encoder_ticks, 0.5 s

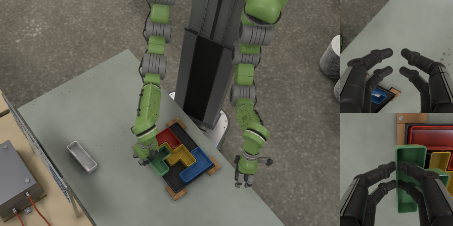R joints -23 29 43 32 132 134 -3, 585 23 947, -4 1 -100, -92 40 4, 0, tips 18 -5 146, 18 7 146, -18 7 145, -18 -5 145. L joints 26 -6 52 82 126 141 -58, 505 401 986, 28 13 -95, 88 36 31, 12, tips 18 15 147, 18 -14 146, -18 -14 147, -18 14 146. Torso joints 743. Base. Camera 1211 336 2512, -47 -18 -86, -47 88 7
1787,2373,2536,2415,3549,3569,2019,0,18,-5,146,18,7,146,-18,7,145,-18,-5,145,2342,1976,2637,2982,3480,3651,1386,12,18,15,147,18,-14,146,-18,-14,147,-18,14,146,743,0,0,2048

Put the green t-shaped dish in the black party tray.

1710,2520,2373,2384,3613,3480,2164,1,18,22,128,18,-34,115,-18,-30,118,-18,30,120,2341,1974,2639,2983,3479,3653,1385,13,18,15,147,18,-14,146,-18,-14,147,-18,14,146,743,0,0,2048
